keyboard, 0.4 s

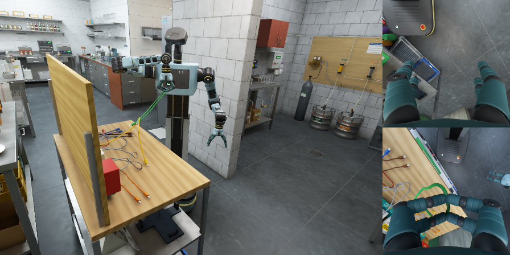R -151 335 1370, 0 100 1, 100 0 10, 0, tips 19 -6 108, 19 7 109, -19 7 109, -19 -6 108. L 232 706 1377, 0 100 0, 100 0 -6, 112, tips 19 66 131, 19 -66 131, -19 -66 131, -19 66 131. Base. Camera 1540, 2 39 92, 100 -5 0

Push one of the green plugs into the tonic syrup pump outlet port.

R> d10 f4 w1 e2
